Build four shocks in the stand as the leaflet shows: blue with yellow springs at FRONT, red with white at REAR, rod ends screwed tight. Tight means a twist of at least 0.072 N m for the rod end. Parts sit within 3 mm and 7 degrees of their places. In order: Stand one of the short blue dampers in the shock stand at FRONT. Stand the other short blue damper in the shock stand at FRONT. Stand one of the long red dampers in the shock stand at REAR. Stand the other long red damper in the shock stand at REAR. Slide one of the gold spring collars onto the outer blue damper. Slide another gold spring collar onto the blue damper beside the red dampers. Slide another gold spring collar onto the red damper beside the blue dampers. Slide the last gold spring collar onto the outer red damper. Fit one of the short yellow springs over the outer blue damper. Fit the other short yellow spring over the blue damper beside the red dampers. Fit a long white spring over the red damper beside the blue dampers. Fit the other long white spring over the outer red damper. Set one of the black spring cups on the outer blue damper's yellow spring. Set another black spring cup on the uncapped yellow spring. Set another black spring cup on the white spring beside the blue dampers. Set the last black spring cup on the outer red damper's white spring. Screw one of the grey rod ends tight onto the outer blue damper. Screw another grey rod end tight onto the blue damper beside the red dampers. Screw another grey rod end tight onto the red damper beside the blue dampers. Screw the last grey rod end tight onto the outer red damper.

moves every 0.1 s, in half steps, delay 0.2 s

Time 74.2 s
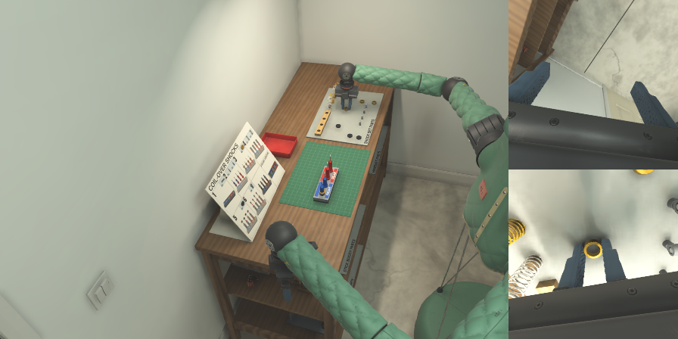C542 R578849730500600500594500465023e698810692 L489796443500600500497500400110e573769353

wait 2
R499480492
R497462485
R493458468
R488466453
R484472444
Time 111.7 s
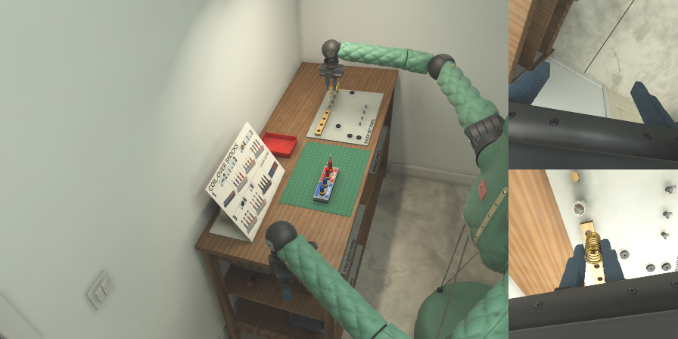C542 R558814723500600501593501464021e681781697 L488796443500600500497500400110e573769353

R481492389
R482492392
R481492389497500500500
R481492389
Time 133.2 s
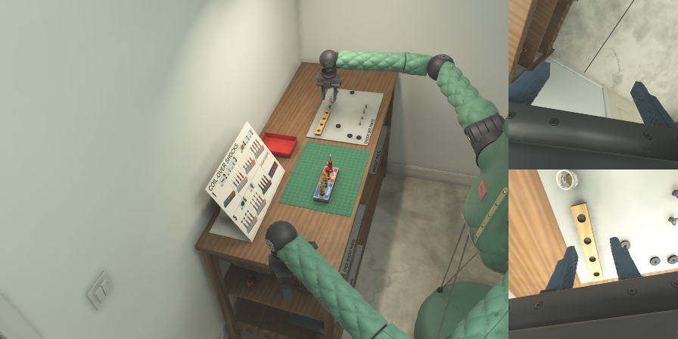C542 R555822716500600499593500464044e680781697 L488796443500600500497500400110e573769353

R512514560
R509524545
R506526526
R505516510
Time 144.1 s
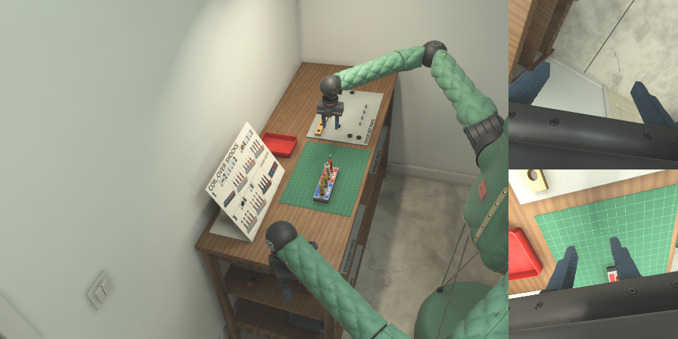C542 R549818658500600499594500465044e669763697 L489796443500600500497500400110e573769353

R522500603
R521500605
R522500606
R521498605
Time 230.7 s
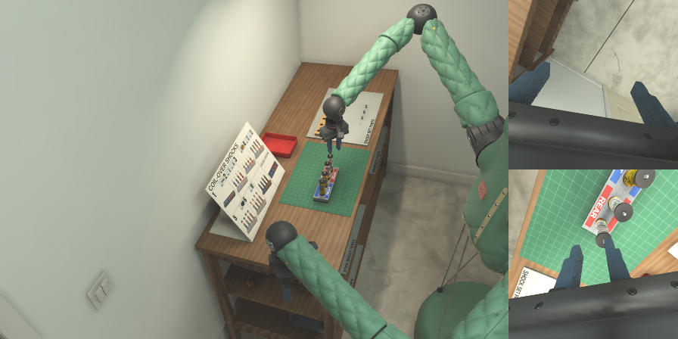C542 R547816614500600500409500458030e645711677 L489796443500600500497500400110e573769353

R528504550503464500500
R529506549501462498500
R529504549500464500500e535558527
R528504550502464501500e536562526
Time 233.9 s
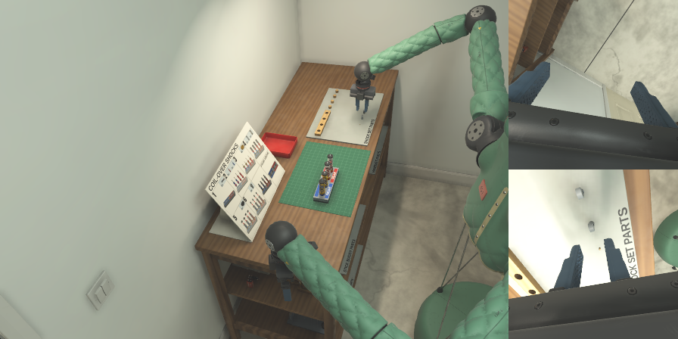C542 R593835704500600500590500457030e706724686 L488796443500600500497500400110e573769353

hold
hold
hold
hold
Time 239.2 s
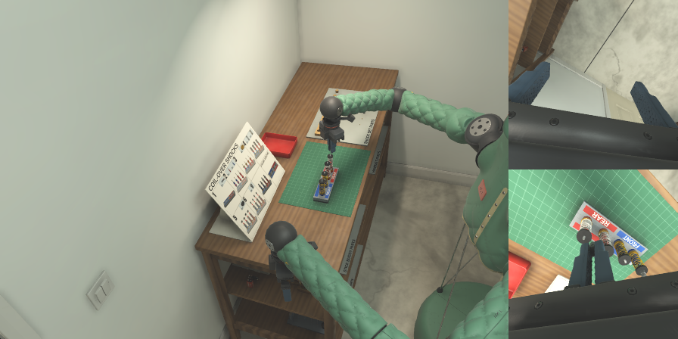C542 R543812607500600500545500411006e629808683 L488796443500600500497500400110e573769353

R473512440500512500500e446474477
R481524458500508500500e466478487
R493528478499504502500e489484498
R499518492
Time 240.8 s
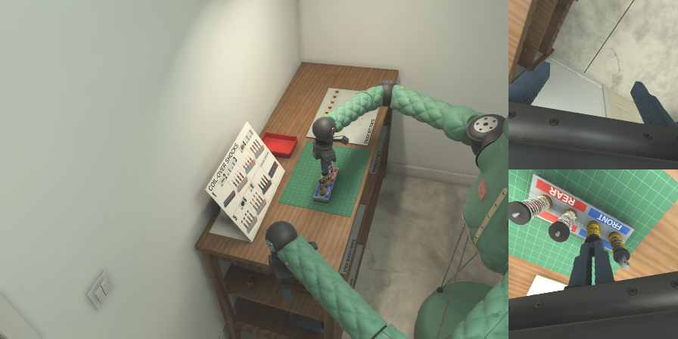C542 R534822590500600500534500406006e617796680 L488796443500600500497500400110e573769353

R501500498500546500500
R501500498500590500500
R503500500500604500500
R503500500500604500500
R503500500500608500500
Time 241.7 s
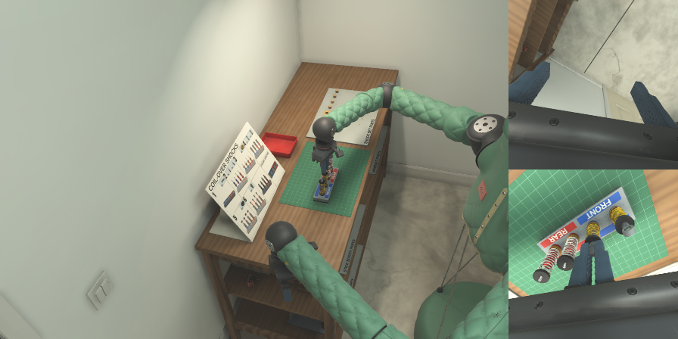C542 R534823590500600500428499430006e617798680 L488796443500600500497500400110e573769353

R503500500500606500500
R503500500500606497500
R503500500500600497500
R503500500500564500500
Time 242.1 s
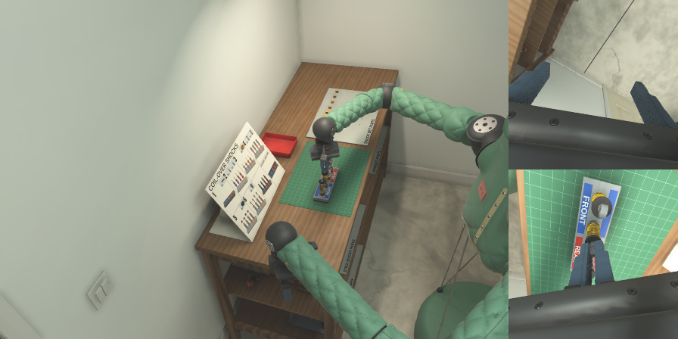C542 R534823590499600500400499502006e617799680 L488796443500600500497500400110e573769353

hold
hold
hold
R504500498501500498516
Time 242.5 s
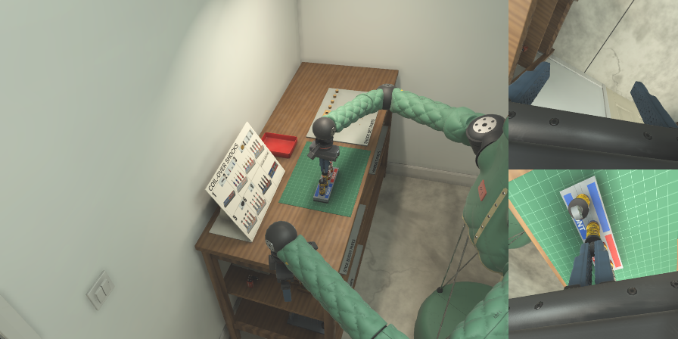C542 R534823590499600499412500548006e617800679 L488796443500600500497500400110e573769353

Re490500494
hold
hold
R501496498
hold
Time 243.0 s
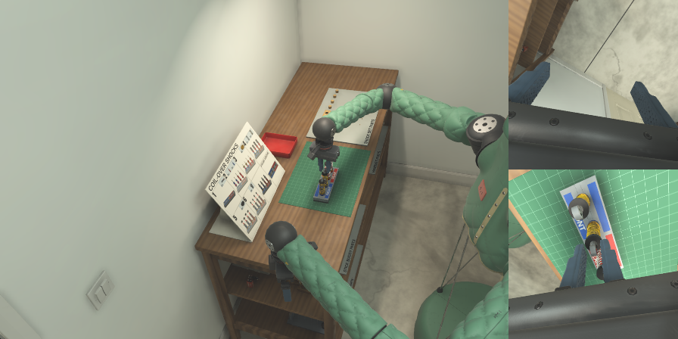C542 R534823590500600500412500548022e617800679 L488796443500600500497500400110e573769353

R501496498500476500500
R501496498500432500500
R503496500500402500500
R503496500500390500500
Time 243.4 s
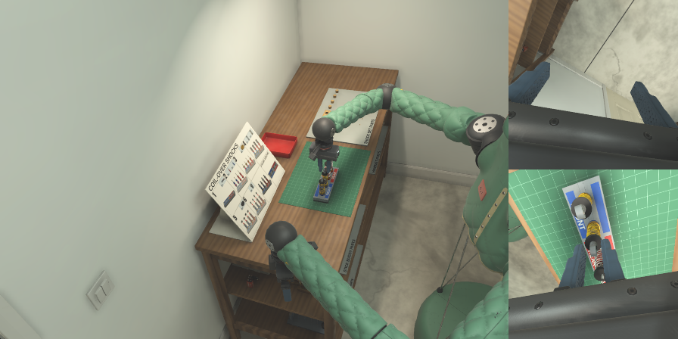C542 R534823590500600500406500535022e617800679 L488796443500600500497500400110e573769353

R501496498500390500500e491494498
R501498498500392500500
R501498498500390500500
R503496497499390502500
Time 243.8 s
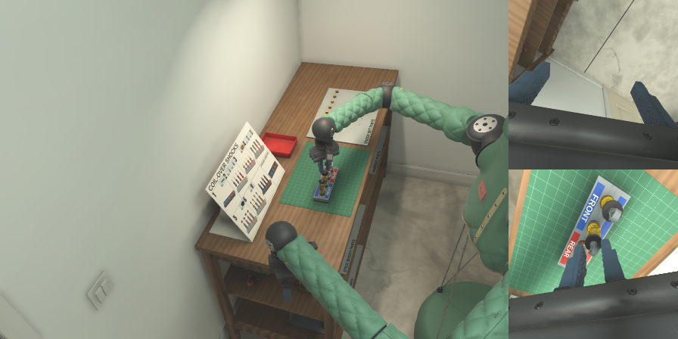C542 R534823590500600500411500455022e617798680 L488796443500600500497500400110e573769353

R503496497499394502500
R503496500502390501500
R503496500502390501500e491496495
R501496498500390500500
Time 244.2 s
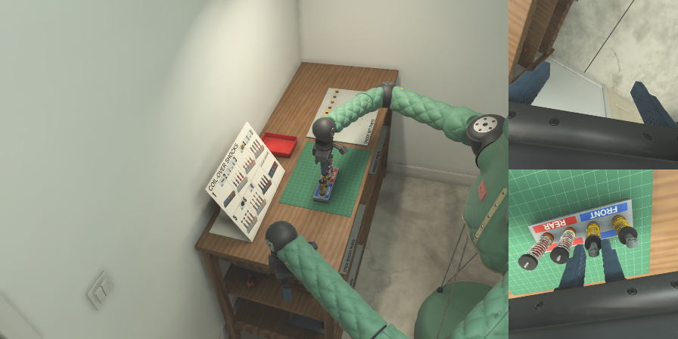C542 R534823590500600500473500404022e617798680 L488796443500600500497500400110e573769353

R501496498500390500500
R501498498500390500500
R501498498500392500500
R503498500502390501500e490498494
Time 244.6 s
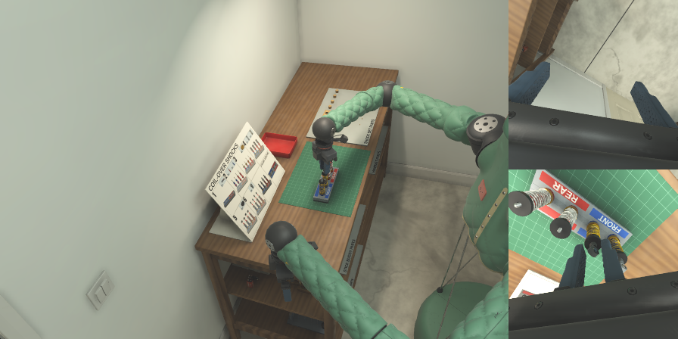C542 R534823590500600500554500416022e618797680 L488796443500600500497500400110e573769353

R504496498502392501500
R503494497500392500500
R501496498500392500500
R501498498500390500500e491500495
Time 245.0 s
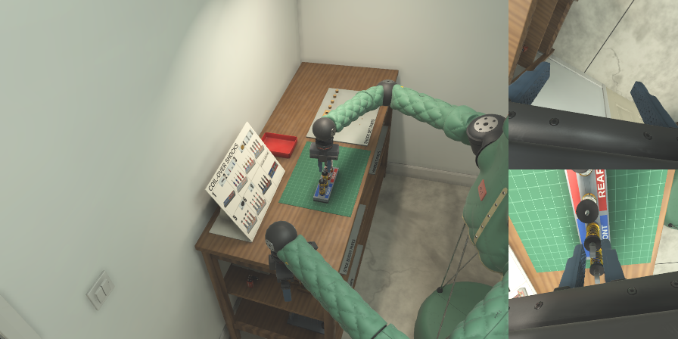C542 R534823590500600500599500484022e618796680 L488796443500600500497500400110e573769353

R501498498500390500500
R501496498500394500500
R503496500500392500500
R503496500500392503500e493496496
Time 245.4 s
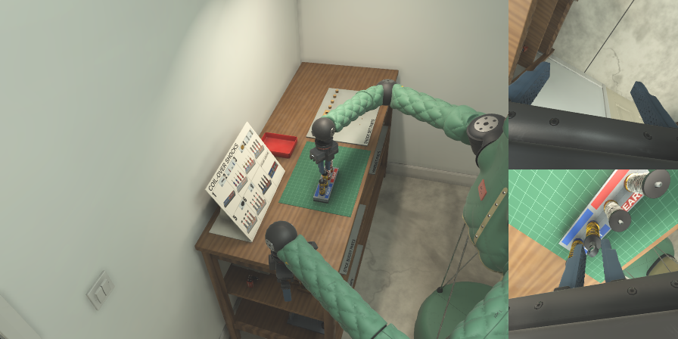C542 R534823590500600500584500554022e617795680 L488796443500600500497500400110e573769353

R503496497499390502500
R503496497500392500500
R501496498500392500500
R501496498500390500500
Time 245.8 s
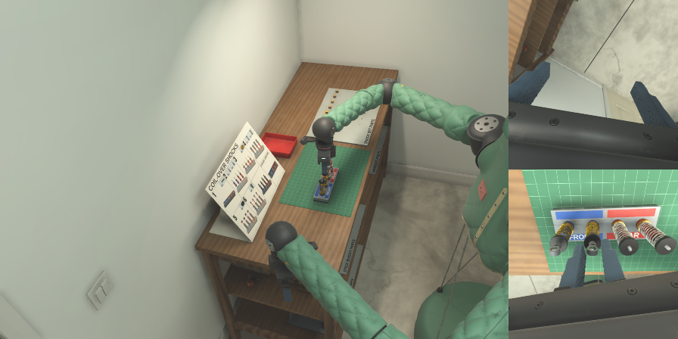C542 R534823590500600500507500600022e618794681 L489796443500600500497500400110e573769353

R501498498500416500500
R503498497500462500500e491500495
hold
hold
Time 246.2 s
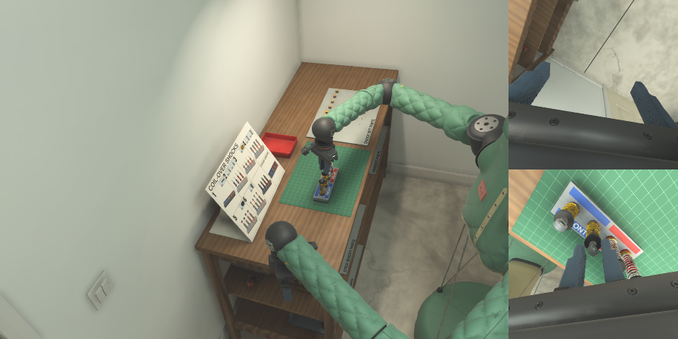C542 R534823590500600500442500581022e617794681 L488796443500600500497500400110e573769353

R503496500500500500478
hold
R501496498
hold
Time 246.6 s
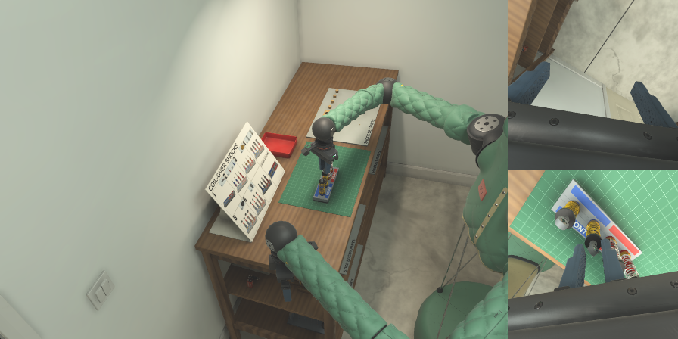C542 R534823590501600500441500580022e618793681 L488796443500600500497500400110e573769353

hold
hold
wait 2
R501496498499546502500
R501496498500594500500
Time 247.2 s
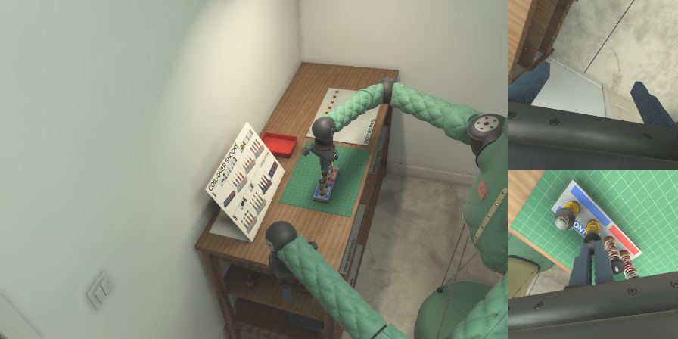C542 R534823590501600500441500581006e618793681 L488796443500600500497500400110e573769353

R501498498500608500500
R501498498502610501500e491504495
R501498498502606501500
R501498498502608501500
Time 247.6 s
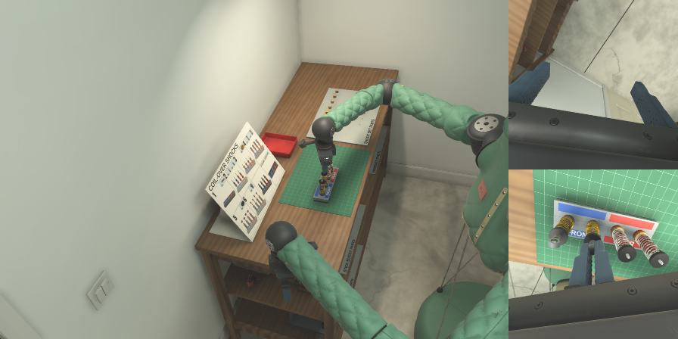C542 R534823590501600499503500600006e618794681 L488796443500600500497500400110e573769353

R503498500500612500500
R503498500500610500500
R501498498502606501500e490504494
R501498498503608500500
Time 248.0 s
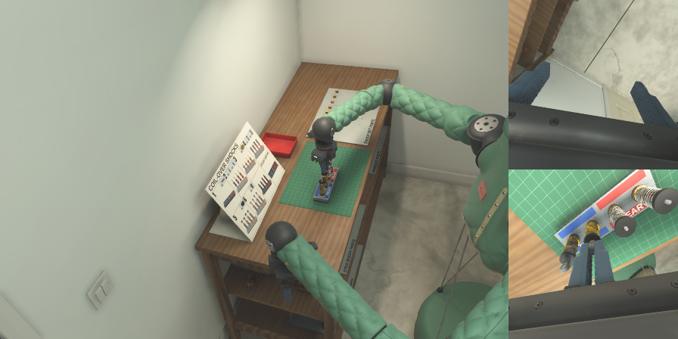C542 R534823590500600499576500565006e618795681 L488796443500600500497500400110e573769353

R502498501501610498500
R502498501500610500500
R503498500502610501500
R503498500503612500500e487508491
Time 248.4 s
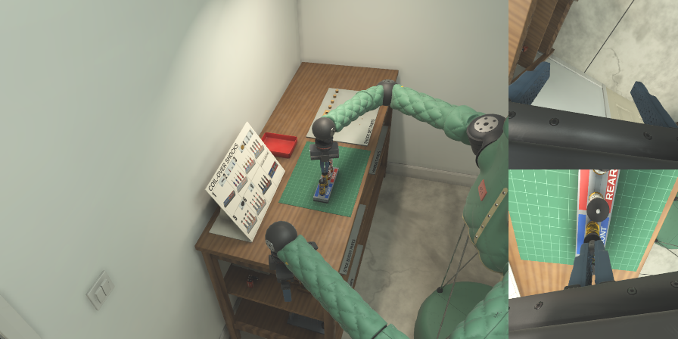C542 R534823590500600499600500498006e618795680 L488796443500600500497500400110e573769353

R503498500501610498500
R503498500501608498500
R503498500501606498500
R503498500500608500500e491502495
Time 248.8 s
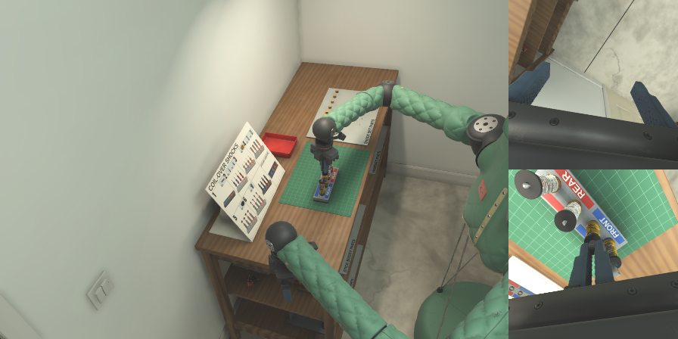C542 R534823590500600500557500418006e618796680 L488796443500600500497500400110e573769353

R503498500500610500500
R503498500500608497500
R503498500500610497500
R504498498500608500500
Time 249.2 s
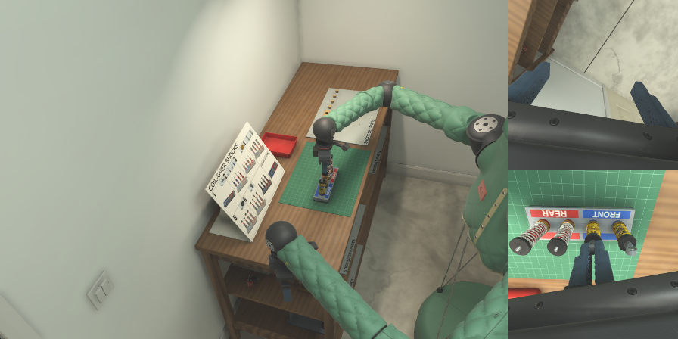C542 R534823590499600500477500403006e618797680 L489796443500600500497500400110e573769353

R504498498500608500500
R504498498498608499500e489508491
R503498497498610499500
R501498498500608500500
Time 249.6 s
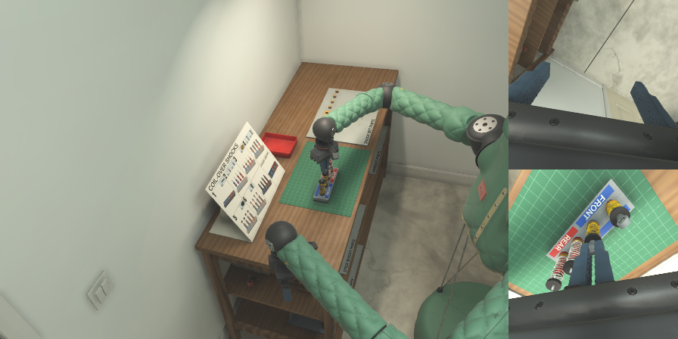C542 R534823590499600500418499442006e618799680 L488796443500600500497500400110e573769353

R501498498500608500500
R503498497498600499500e490506494
R503498497500562500500
hold
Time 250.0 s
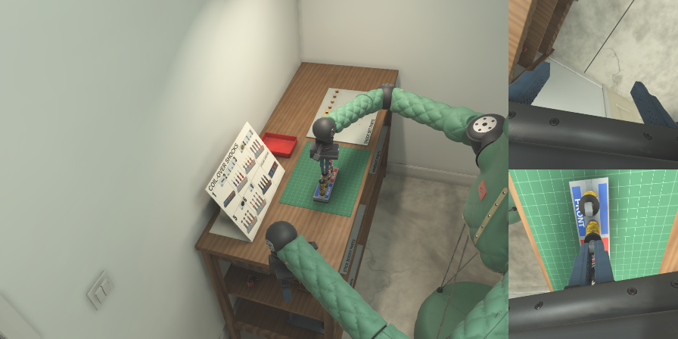C542 R534823590500600500405500531006e617800679 L489796443500600500497500400110e573769353

hold
hold
R501498498500500500516
hold
hold
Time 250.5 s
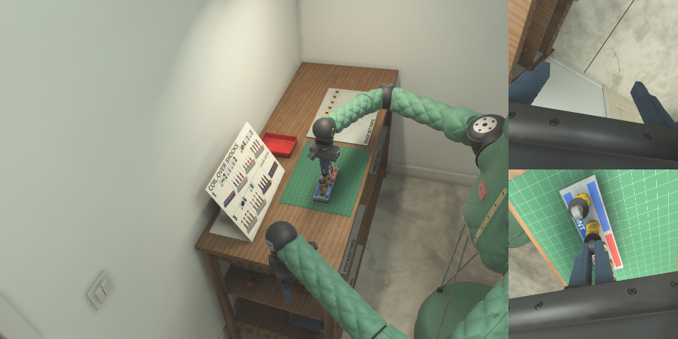C542 R534823590500600500412500548006e617799679 L488796443500600500497500400110e573769353

hold
R503496500500474500500
R504496498500430500500
R503496497500402500500
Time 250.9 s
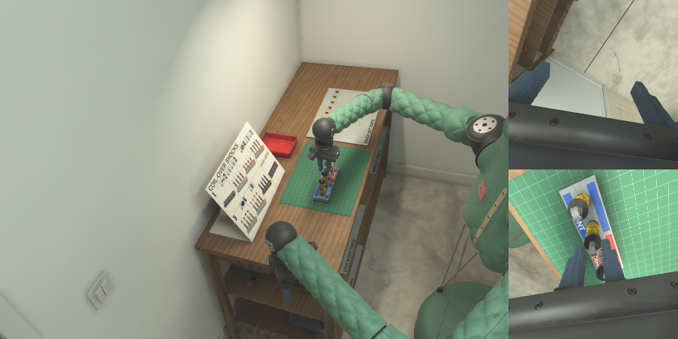C542 R534823590500600500411500546022e617799679 L488796443500600500497500400110e573769353

R501496498500392500500
R501496498500392500500
R501496498500390500500e491498495
R501496498500390500500
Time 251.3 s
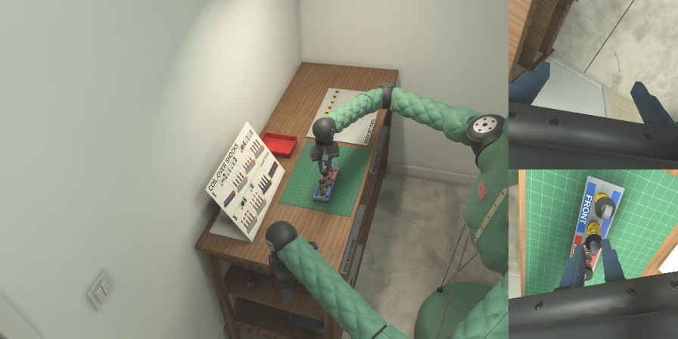C542 R534823590500600500403500475022e617799679 L488796443500600500497500400110e573769353

R503496500500390500500
R503498500500390500500
R501496498500392500500e490498494
R501496498500392500500
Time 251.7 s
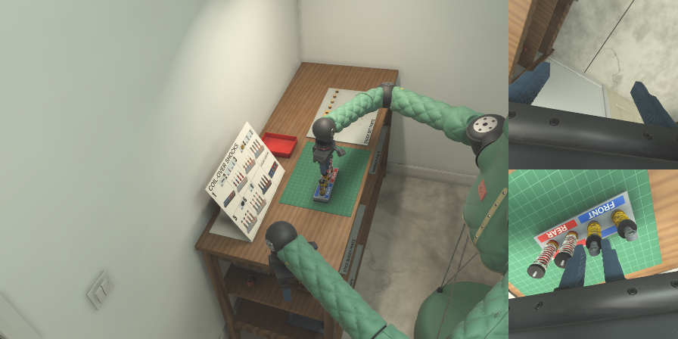C542 R534823590500600500455500411022e617798680 L488796443500600500497500400110e573769353

R501496498500394500500
R501498498500392500500
R501496498500392500500e491496498
R503496500502392501500
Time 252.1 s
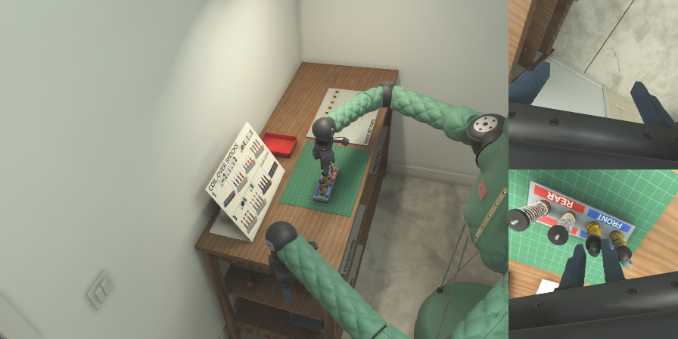C542 R534823590500600500536500407022e617797680 L488796443500600500497500400110e573769353

R503496500502392501500
R503496497500392500500
R503498497500392500500
R501498498500390500500
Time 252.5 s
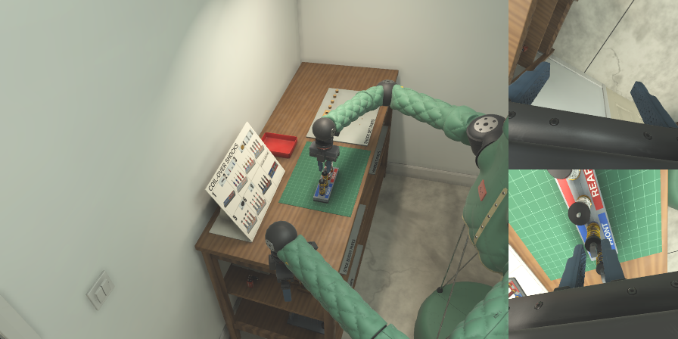C542 R534823590500600500589500454022e617796680 L488796443500600500497500400110e573769353

R501496498500390500500e491498495
R501496498500390500500
R503496500500394500500
R504498498500392500500
